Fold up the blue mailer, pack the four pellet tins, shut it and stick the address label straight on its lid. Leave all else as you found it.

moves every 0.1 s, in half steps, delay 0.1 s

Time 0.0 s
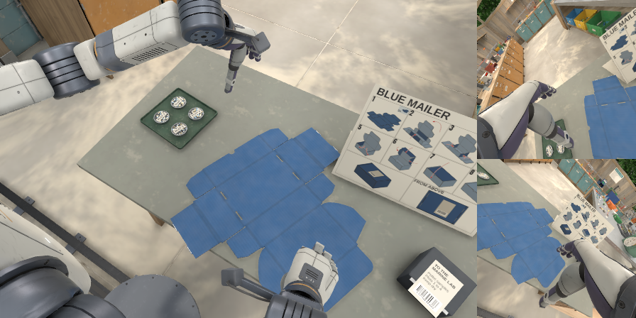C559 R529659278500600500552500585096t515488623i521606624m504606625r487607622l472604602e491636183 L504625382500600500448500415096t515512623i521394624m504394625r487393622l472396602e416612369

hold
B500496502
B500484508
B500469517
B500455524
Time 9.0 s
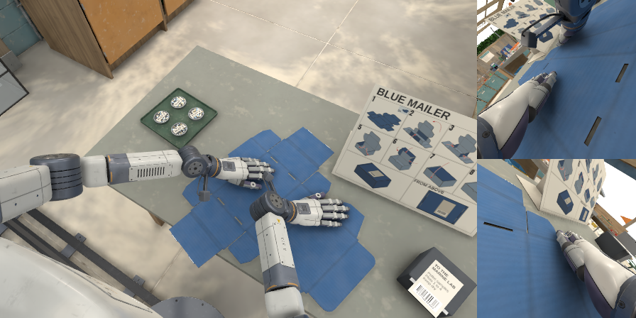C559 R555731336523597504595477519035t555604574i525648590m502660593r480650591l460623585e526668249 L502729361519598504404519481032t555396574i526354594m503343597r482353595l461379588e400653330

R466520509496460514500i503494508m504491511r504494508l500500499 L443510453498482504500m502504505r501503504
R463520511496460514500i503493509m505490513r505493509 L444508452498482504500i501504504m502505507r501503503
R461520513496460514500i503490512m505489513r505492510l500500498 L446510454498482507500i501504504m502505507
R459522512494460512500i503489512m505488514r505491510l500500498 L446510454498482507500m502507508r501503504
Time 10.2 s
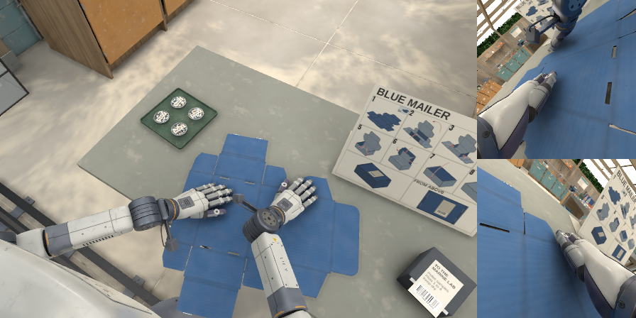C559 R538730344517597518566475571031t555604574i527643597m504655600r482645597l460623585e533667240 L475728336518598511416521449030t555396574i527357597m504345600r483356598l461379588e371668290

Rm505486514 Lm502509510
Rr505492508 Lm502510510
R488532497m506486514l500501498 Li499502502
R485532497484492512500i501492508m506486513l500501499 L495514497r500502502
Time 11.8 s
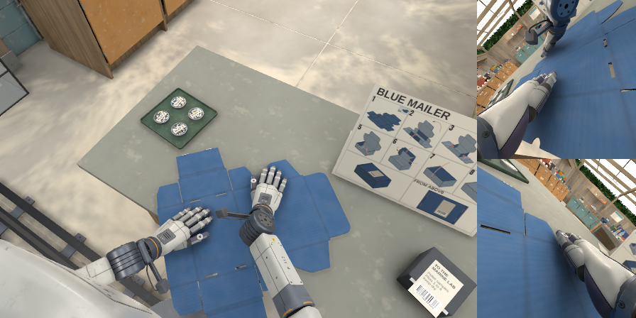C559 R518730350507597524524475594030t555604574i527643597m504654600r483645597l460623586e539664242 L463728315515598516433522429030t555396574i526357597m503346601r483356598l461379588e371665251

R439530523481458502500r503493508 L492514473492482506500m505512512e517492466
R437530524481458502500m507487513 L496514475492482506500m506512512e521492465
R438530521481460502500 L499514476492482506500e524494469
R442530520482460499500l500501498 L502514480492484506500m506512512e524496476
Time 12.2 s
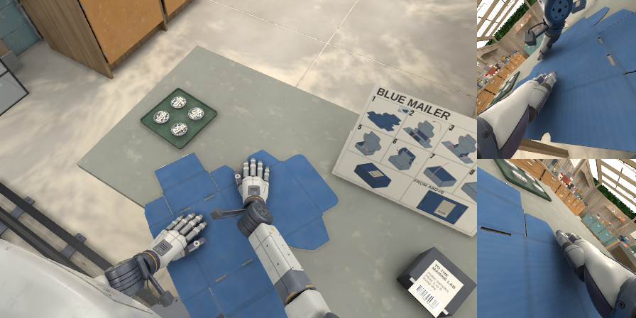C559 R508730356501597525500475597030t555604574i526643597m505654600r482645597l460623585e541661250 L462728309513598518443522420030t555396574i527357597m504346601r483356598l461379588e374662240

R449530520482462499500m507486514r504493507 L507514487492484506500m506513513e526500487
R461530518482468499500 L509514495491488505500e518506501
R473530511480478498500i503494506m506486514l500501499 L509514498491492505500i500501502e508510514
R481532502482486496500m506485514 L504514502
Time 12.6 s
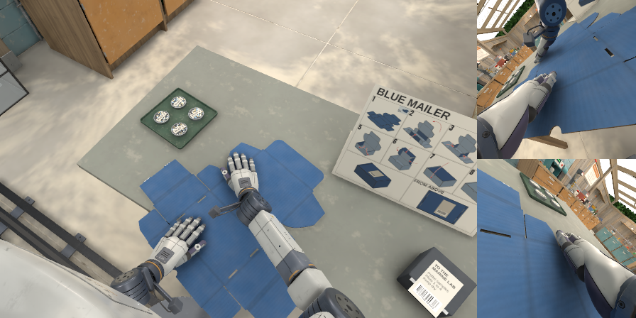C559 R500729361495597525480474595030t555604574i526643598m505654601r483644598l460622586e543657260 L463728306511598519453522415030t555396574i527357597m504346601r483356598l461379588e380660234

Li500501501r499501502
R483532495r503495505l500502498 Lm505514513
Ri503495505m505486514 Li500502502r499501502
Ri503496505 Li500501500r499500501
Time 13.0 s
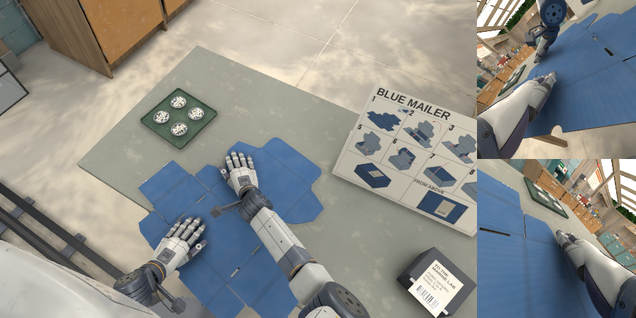C559 R500729362494596526477474594029t555604574i527642598m505653602r483644599l460624585e544656261 L463728306510598520455522414029t555396574i527357598m504346601r483356598l461379588e380661235

Rr503496504 Lr499501501
R478530497i503496504r502496504 Li500500499e495510522
R472530499479494496500i502495505m505486513 L501516502489500506500i500499499r499500500e493512526
R461530505r502496504 L505516503489498506500i500499498m506513512e495514529
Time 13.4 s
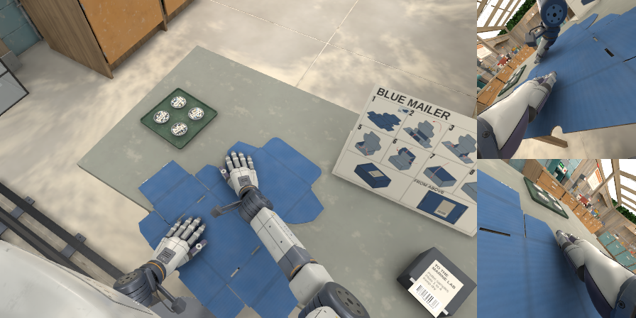C559 R500729362494596526477474594030t555604574i527643598m505654602r483644598l460624584e544656261 L463728306510597520455522414028t555396574i527358599m504347602r482356599l461379588e380661235

R453530509481496495500i502496504r502496504 L508516504491496505500i500499498e501516530
R448530515481498495500m504485514 L516516510491494505500i500500498r500500499e507520535
R448530521481500495500i503496503 L524516517490492503500i500499497l500501500e515524544
R455530530481500495500r502496505 L533516525488492504500i500499497r500499499e524528553
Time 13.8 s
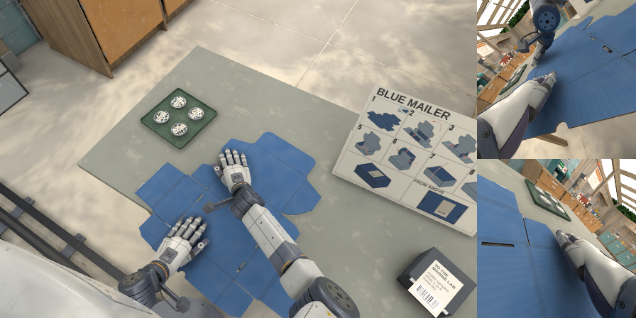C559 R493730365494597525478474594030t555604574i527643598m505654601r483644598l460624584e539658264 L465728307510597520458522412029t555396574i527357598m504347602r482356599l461379588e380663238

R466532534481500495500i503497503 L539516533489492506500i500498496m506512512e530530561
R480532536481502495500i502495505 L542516538489492506500i500497495r500499498l499496495e535530564
R490530533481502495500r501496505 L542516538488492504500i500497494r501499498e536528566
R498530530481502495500i499496504 L538514536488494504500i500496493e531524565
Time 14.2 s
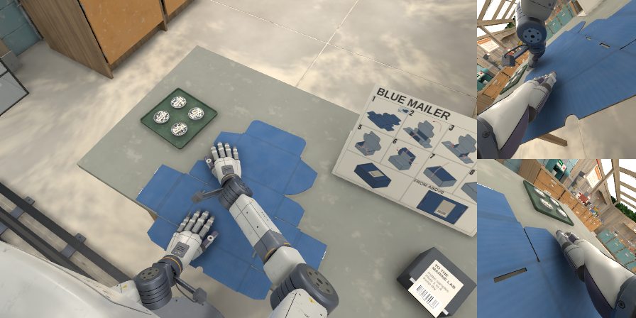C559 R487730372494597525481474595029t555604574i530642598m506654601r484645597l460624584e531658271 L472728311508597521464523409029t555396574i527357598m505347602r482355598l461381590e385667247

R501530524482502496500i498497504m502484515 L532516534488494504500i500496494e528520562
R504530518482502496500m501484515r500494507 L522516528i500498497e522514544
R503530510i497498503m500484515r500493507 L516516520i501499499m503512512e518508526
Ri497500501m499484515r499492507 L507516512488500504500r499499497e512504516
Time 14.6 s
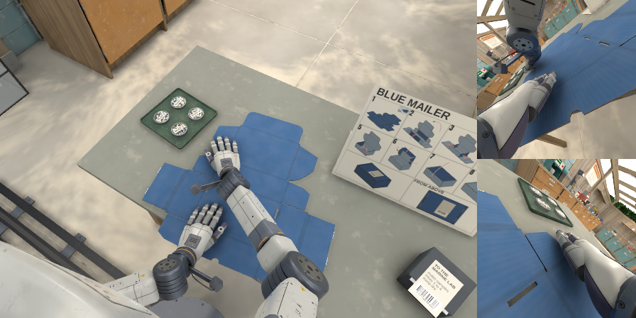C559 R487729378495597525482474595029t555604574i531641599m507654601r484645598l460624584e528656276 L479728317507597521469522408030t555396574i526355596m507347602r483356599l461380588e390671257

R504532499i496501500m499484515 Lm502512512r499499497
R503532498480502498500i496500501m499484515r499497503 Lm502511511r499498496
Ri495500500m499484515r499497503 Lm502512512r499498495
Ri495500500m498484515r499497503 Lm501512511r500497494
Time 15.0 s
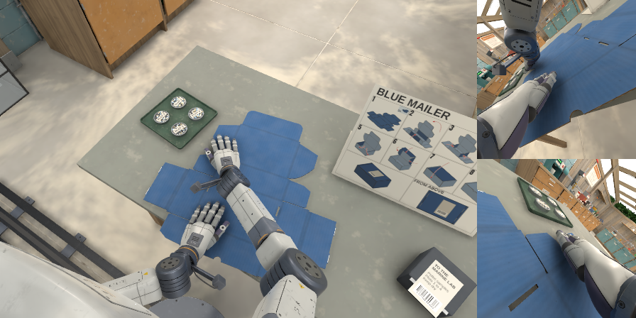C559 R487729379495597525481474595029t555604574i530642599m506654602r483644598l460624584e528656277 L480728317507597521469522408031t555396574i527354595m506346602r482356599l461379588e391671257

R506528498i494500499 L502512509r500497494
R506520498i495500499 L502504509r500500501e498504517
R506506498i495500499 L501488507r500501503e491506527
R506488498m498484515 L501472507m501511511r500503504e488504527
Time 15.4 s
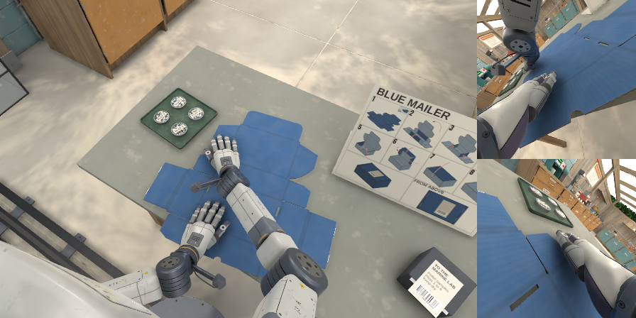C559 R487729378496597524481475595029t555604574i526643597m506654602r482644598l460624584e528656277 L480728317507598520469522407030t555396574i527354595m505347603r482352593l461379588e391671258

R505468496i500501499 L498456501496502501500m501510509e487500510
R505450493i503501499m496486512r500502498 L497446490505502496500m500506506r500501501e484496492
R513450477492494499500m497492506r500503497 L493450472515502493500m499494495e473492478
R528464455496482498500m499504497r500503497 L489462457527502492500m498491492e464486470
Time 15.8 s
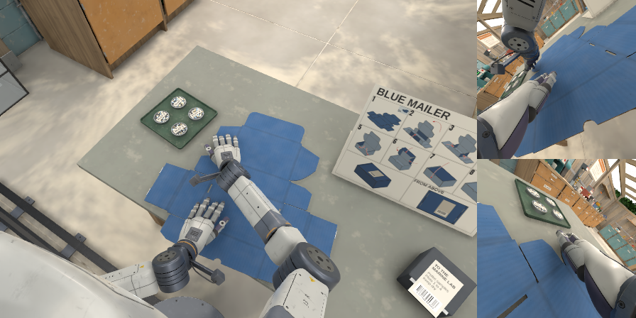C559 R488723378496598519482481597023t555604574i524643597m504640615r482642601l460624584e534653277 L479720317507598520468521408025t555396574i527354595m506359613r482355597l461379588e388672260

R545486431497474500500i501500500m501513489 L486470450534504488500m498490490
R554496420498468501500m501513488 L486474447536506487500
R554500417498466501500m501509491 L489478450534506486500
R556502415498466501500 L490480455531504488500
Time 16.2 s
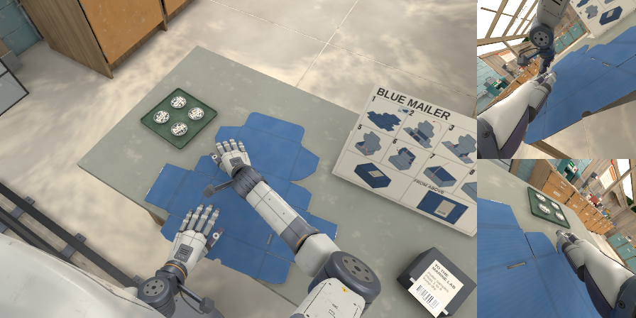C559 R495718366494598517467482593028t555604574i527643597m504649607r482645598l460624584e550647271 L477712309515591539468542415030t555396574i527354595m504348603r482355597l461379588e380669254

R552502418498466501500 L492486463525504490500
R554500420500466500500 L494490477518504494500
R554500420500466500500 L497496487509502495500
R554502417498466501500m500500499 L499498496
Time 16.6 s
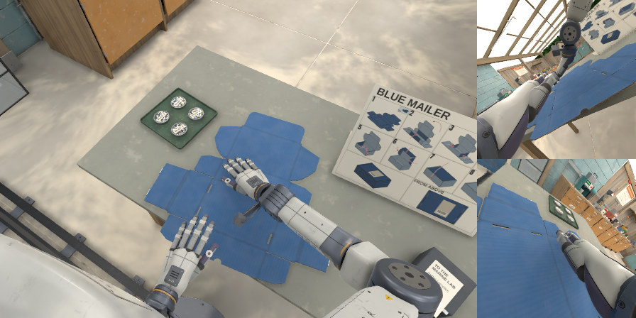C559 R506718349491598515446483582030t555604574i527643597m504654602r482645598l460624584e566632266 L476709301522581555469559425030t555396574i527354595m504347603r482355597l461379588e375667253

R553500422498470501500e527388545
R551500429498472501500e514412534
R537500443498476501500
R523500461497484500500 Ll500501500
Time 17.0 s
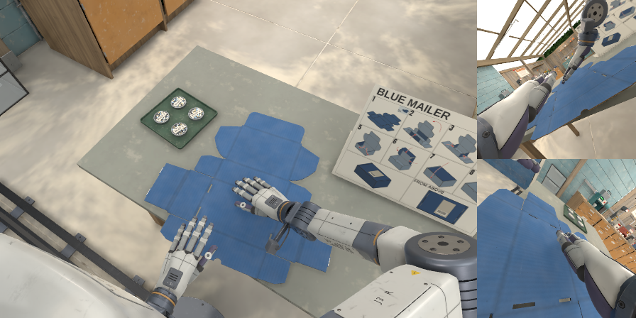C559 R518718331487598512428482567030t555604574i527643597m504653601r482645598l460624584e574609272 L475708301523580556470560426030t555396574i527354595m504347603r482355597l461379588e375667253

R511500479497490500500
R504502489m500500501
R502500499500498500500 Ll499496495
hold
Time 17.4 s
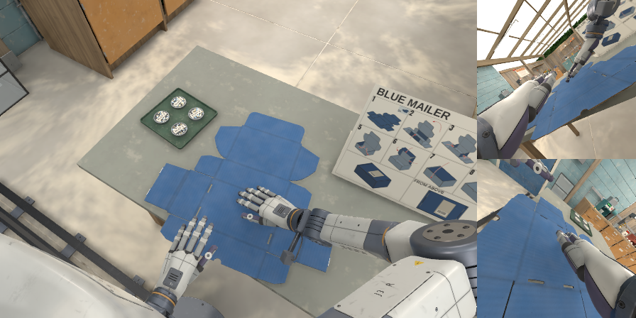C559 R521718327486598511424483563030t555604574i527643597m504654601r482645598l460624584e574607273 L475708301523580555470560426030t555396574i527354595m504347603r482355597l461382591e375667253

hold
Li499502502l499497497
Rm500500499 Lt511508505i498507508m500502502r500500501
Lt523532521i497513514m500511510r501506506l500499499
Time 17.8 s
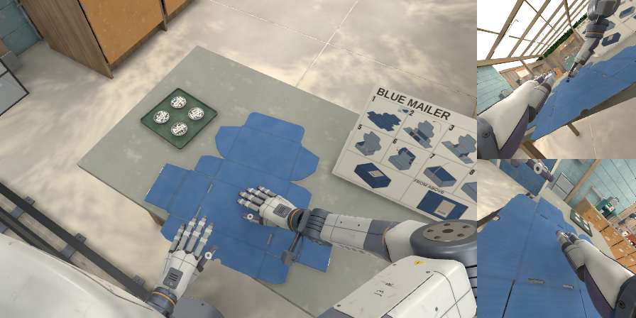C559 R521718327487599511424483563030t555604574i527643597m504654602r482645598l460624584e574607273 L476708301523580555470560426030t555396574i527355595m504347603r482355597l460379588e375667253

Rm500500499 Lt514562538i496526521m500527518r503515514l504505506
Lt480585545i496527520m500535517r504527519l508511512
Lt442585529m500528511r504524515l510514512
Lt447557512i498513506m500517505l507509507
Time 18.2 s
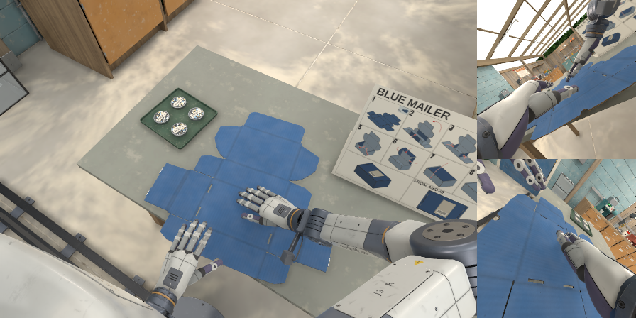C559 R521718327487599511424483563030t555604574i527643597m504653602r482645598l460624584e574607273 L475708301523580555470560426062t572454612i523381618m504373620r485370611l464383592e375667253

Lt471528499m500511502r501513505l503504504
Lt492511497
Lt494504499i500502501l502504503
R498516497 L499512498t494486501i500512502m500513501r500514500l502511506
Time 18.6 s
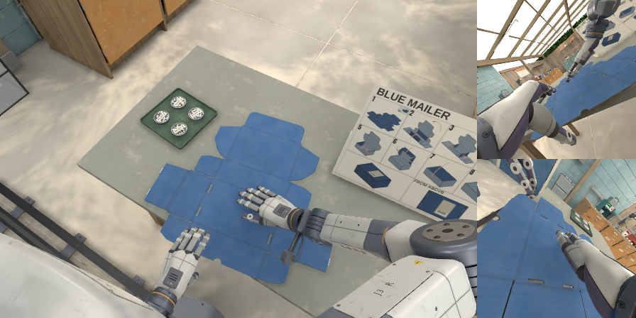C559 R521718327487599511424483563030t555604574i527643597m504653601r482645598l460624584e574607273 L475708301523580555470560426096t521510624i521393624m504393625r487391621l470393600e375667253

R498542494500502500500e496546482 L499530496t496483501i500512501m500513500
R498558491e490558485 L501544494t499487501i500511500m500512500r500511500l501508504
R502556493 L502550493t500495500i500506498m500512500r500512500l500507503
R499546498 L502540493500498500500t500499498i500508499m500512500r500513500l500508503
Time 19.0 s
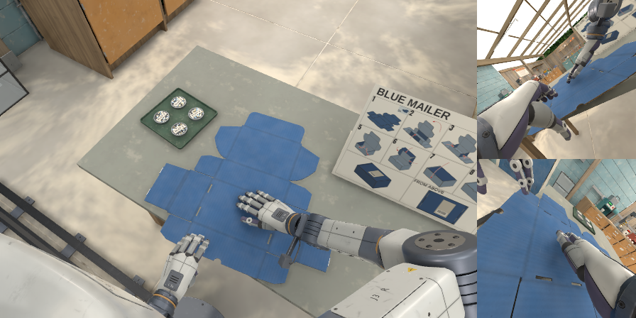C559 R520725326487599511425483563030t555604574i527643597m504653601r482645598l460624584e573614271 L475713300523580556470560426075t515497626i521407626m504406625r487405621l472404606e376668254

R500544500i500500501 L499520496t500499498i500512500m500512500r500512500l500510502
R500542497i500499502m500499502 Lt500492499i500513500m499512500r500512500l500514501
R500534497m500497505 L500502503t500489500i500512500m499512500r500512500l500512500
Ri500494508m500494508r500496505l500499500 Lt500489500i500511500m500505500r500505500l500510500
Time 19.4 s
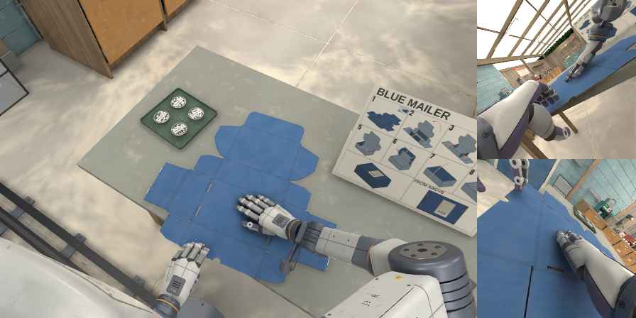C559 R520731326483597515425477563036t555604574i527649590m504660593r482650591l460624584e571621270 L475718299523580556470561426058t515493624i521420625m504421625r487421622l472417610e378668254

Ri500492509m500493510r500495506 Lt500489500i500505500m500505500r500505500l500504500
Ri500491510m500492511r500494508 Lt500494500m500501500l500504500
Ri500492510m500491512r500493508 Lt500493499i500504499m500505499
Ri500491512m500488514r500493509 Lt500497500i500502500m500502500
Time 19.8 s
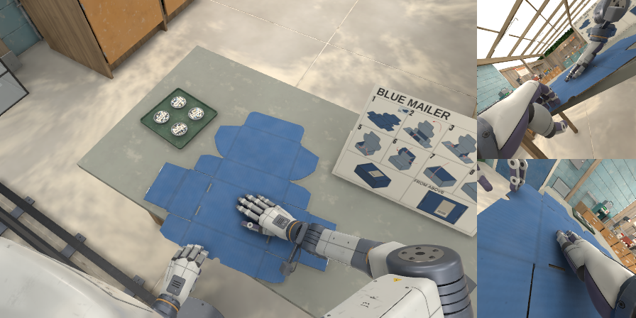C559 R520731327482597517425475562035t555604574i527648590m504660594r482650591l460623585e570622270 L475719299523580556470560426036t515480624i521429625m504429625r487429622l472426609e378668254

Ri500490512m500487515r500492509l499500499 L501500504t500492498i500504499m500503499
Rm500487515r500492509 L502502506t501482496i500509498m500505499
Ri500489512r500492510l499500498 Lt500498500i500501500m500501500
Rm500487514l499501497 Lt499505502i500496501m500498501
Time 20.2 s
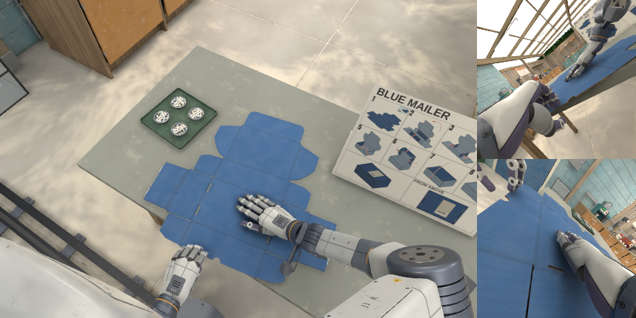C559 R520731327481597517426475562033t555604574i527647593m504658596r482647594l460622587e571622270 L475719299523580556470560426022t516470623i521434624m504433624r487430622l472428609e378668254

Ri500489512m500486515r500491510l499501497
Rm500486515r500489512l499502495
Ri499488512m500485515l499503495 L501500504t500502500
Rm500485516l500502497 L502500509498500501500
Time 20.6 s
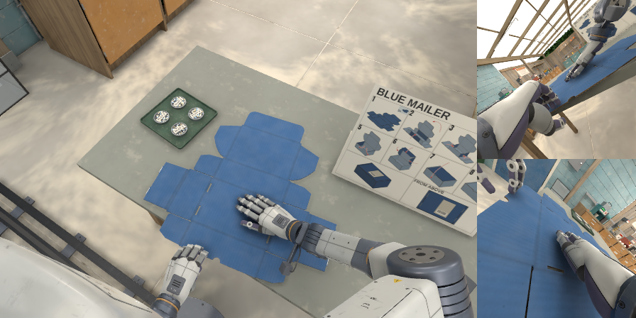C559 R519731327481597518426474562032t555604574i527645594m504657598r482647596l460622586e571622270 L475719299523580556470560426029t515475624i521431625m504431625r487430622l472428609e378668254

Ri499488512m500485516r500489511l501500501 L505500516497500502500
Rm500485516 L509498528492502503500
Rm500484516r500491509 L513496539491502505500
Rr500490509 L513496543491500505500
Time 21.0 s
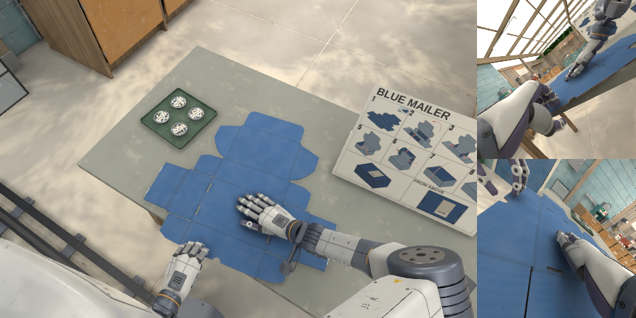C559 R519730327481596518426473562031t555604574i527644596m504655600r482645597l460624584e571622269 L476718302522581554469558425030t515476624i521431625m504431625r487430622l472428609e378668255

Ri499489511m500485515 L515496544492500503500
Rm500484515 L514492537494500502500
R505532491483502485500i499489511r500490510 L512484531
Rm500484515r501490510 L513468526496500501500
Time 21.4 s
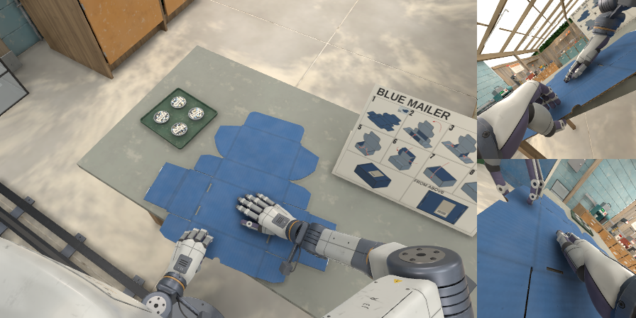C559 R519730327480596518426473561031t555604574i527644596m504655600r482644597l460623585e571622269 L478717309520585550468553422032t515478624i521431625m504431625r487430622l472428609e380669257

Rm500482516 L513458526496500501500t501495500
Rr501491509 L514456530494500502500t501492499
R508534491 L514460534492500503500t501489499
L513470533492500503500t502487499
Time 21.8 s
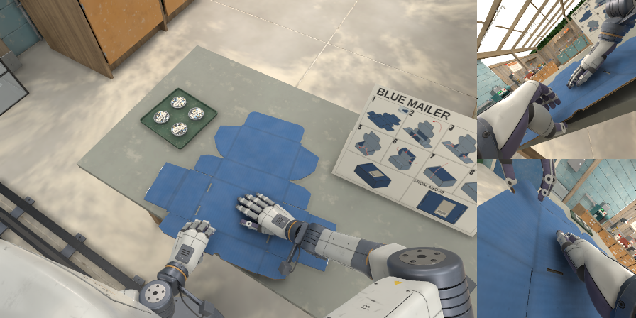C559 R519730327481596519426473562030t555604574i527643597m504654601r482644598l460623585e571622269 L480710313519586547467551420038t514484625i521431625m504431625r487430622l472428609e381670257

Rm500483516r501492508 L511482527t502487499e510504513
Rm500482516 Lt502487499e504504512
Rr501493508
Rm500482517 Lt502489498
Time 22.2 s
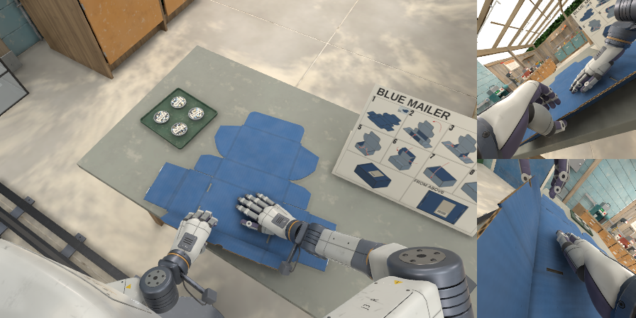C559 R519730327480596518426473562030t555604574i527643597m504654601r482644598l460623585e571622269 L482706317518588544466547419032t515478625i521431625m504431625r487430622l472428609e383670258

Lt502489498
Rr501491509
Rm500481517 Lt501491498i500501500m500503500r500502500l500502500
Ri499490510 L506502513492500503500t500497499i500504500m500505500r500505500l500505500
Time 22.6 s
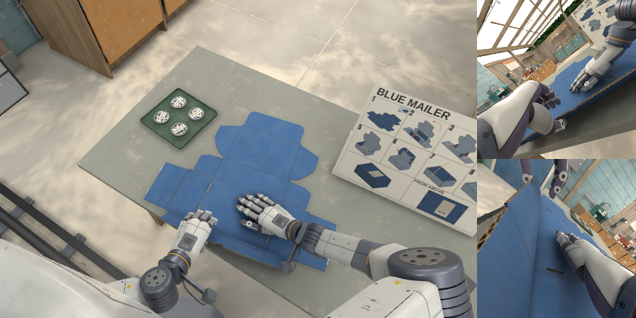C559 R519730327480596519426473562030t555604574i527643597m504654601r482644598l460623585e571622269 L481706317518588544466547419030t515476625i521431625m504431625r487430622l472428609e383670258

L508502519484498505500t500499500m500505500
Ri499491509r501492508 L511504527475498510500t500499500i500504500m500505500r500505500l501506500
L512508531470500514500t500498500i500504500m500505500r500505500l501506500
L512514531467500513500i500504500m500505500r500505500l500506500e535510538
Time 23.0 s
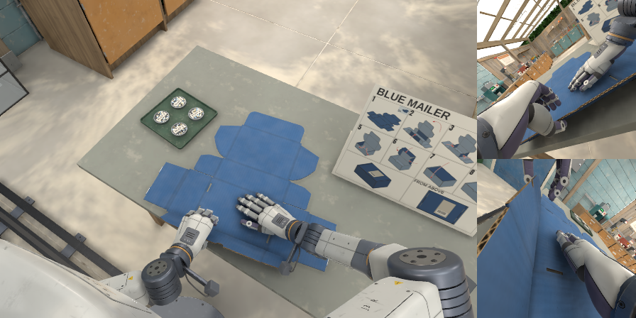C559 R519730327480596519426473562030t555604574i527643598m505654601r482644599l460623585e571622269 L482706318514593535465538414029t515480625i521435625m504437625r487435622l472433609e386671259

Rm499481517r501492507 L512516529466500514500i500504501m500505500r500505500l500506500e533512558
L511518524466500514500i500504501m500505500r500505500l500506500e529510569
Ri499491508r500493506 L509520521467500513500i500505500m500505500r500505500l500506500e526506569
Rr500494506 L507520515471500512500i500508500m500506500r500505500l500506500e522504554
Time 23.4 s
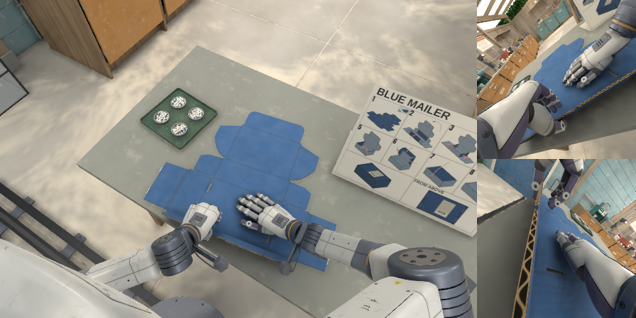C559 R519730327480596519426473562030t555604574i527643598m504654601r482644599l460623585e571622269 L484709322506599513462514408023t515479625i521439626m504443626r487442622l472441610e392673269

Ri499492508m500480517 L503516510476500511500i500507500m500505500r500505500e519502544
Ri499491509r501493507 L502512506482500509500t500495499i500506499m500501499r500506500l500503500e511500537
Rm500480518r501494506 L502510506488500507500t501485497i500505497m500502498r500505500l500503500e503498533
R511528489i499491509 L501510507t502474493i500509495m501504497e500500520
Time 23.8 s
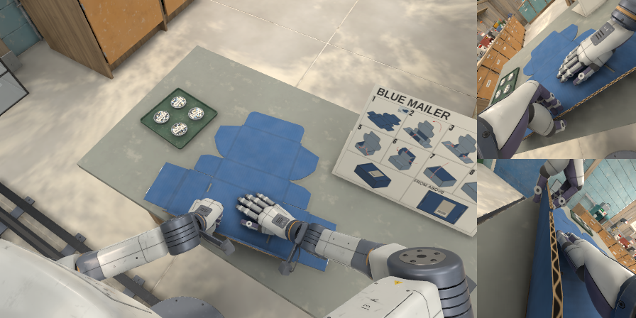C559 R519730327480596519426473562030t555604574i527643597m504654601r482644598l460623585e571622269 L484712322499600496462496408015t515478625i521447626m504449625r487448622l472447610e396673278

R514518486m500479518 L501510507t504466487i499513492m501507496e499500511
R523496484 L502512506t504471488i499511494m501506497
R534474481i500492508m500479518r501494506 L501518507t503471488i500512495m500506498r500502500l501502500
R541448478r501497503 L499524506498498501500i501512495
